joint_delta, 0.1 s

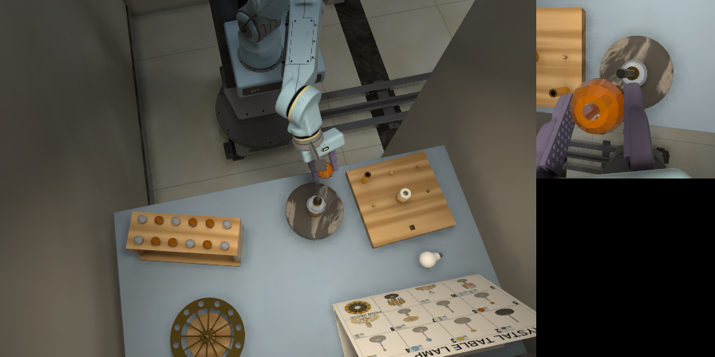R joints -31 27 -47 86 30 56 120, 673 23 1035, 57 15 -81, 26 -97 0, 40. Torso joints 371. Base. Camera 996 -148 1947, -35 6 -94, 21 98 -2

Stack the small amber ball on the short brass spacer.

R512511505485504508496490 B500500500
